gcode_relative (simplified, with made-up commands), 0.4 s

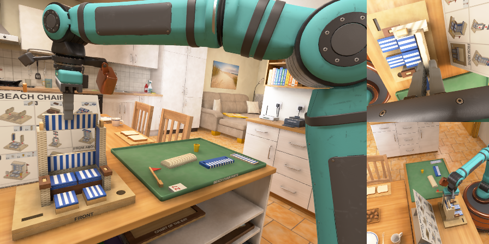R 457 607 1031, 12 6 -99, 90 41 13, 7. Base. Camera -127 427 1136, 95 -24 -18, -22 -97 9

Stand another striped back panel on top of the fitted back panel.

G91 G1 X2.4 Y1.6 Z-6.4 A-1.7 B3.0 C-0.1 S0.0
